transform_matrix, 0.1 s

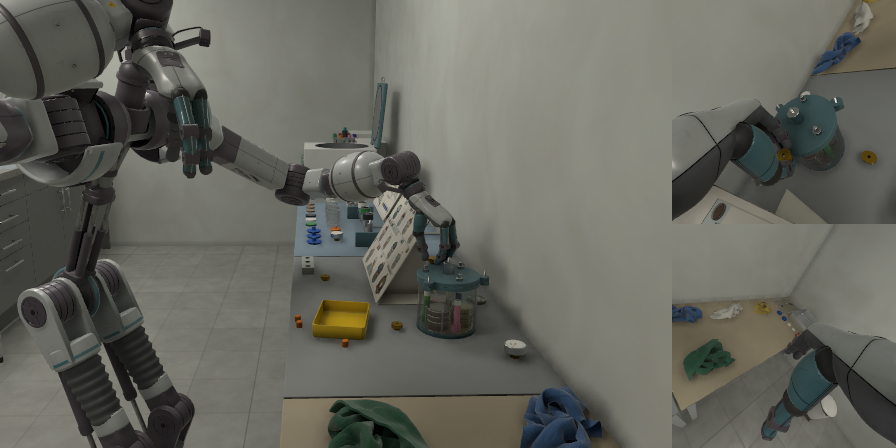R 460 -387 1298, -1 1 -100, 75 -67 -1, 119, tips 21 -14 152, 30 130 154, 6 130 155. L 750 327 967, 1 1 -100, -96 30 -1, 21, tips 22 -37 153, 33 -78 155, 9 -78 155. Base. Camera 954 -1176 1417, -29 93 -24, 95 30 1
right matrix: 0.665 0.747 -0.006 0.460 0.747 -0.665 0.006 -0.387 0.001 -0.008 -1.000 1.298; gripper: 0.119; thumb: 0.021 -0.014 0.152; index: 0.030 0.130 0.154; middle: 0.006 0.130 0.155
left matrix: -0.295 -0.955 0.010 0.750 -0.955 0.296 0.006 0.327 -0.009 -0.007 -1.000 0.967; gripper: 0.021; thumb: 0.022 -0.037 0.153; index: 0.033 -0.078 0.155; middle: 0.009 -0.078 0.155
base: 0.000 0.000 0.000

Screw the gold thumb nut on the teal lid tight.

right matrix: 0.665 0.747 -0.006 0.460 0.747 -0.665 0.006 -0.386 0.000 -0.008 -1.000 1.298
left matrix: -0.465 -0.886 0.003 0.750 -0.886 0.465 -0.005 0.327 0.003 -0.005 -1.000 0.967; gripper: 0.016; thumb: 0.020 -0.040 0.153; index: 0.033 -0.077 0.154; middle: 0.009 -0.077 0.154
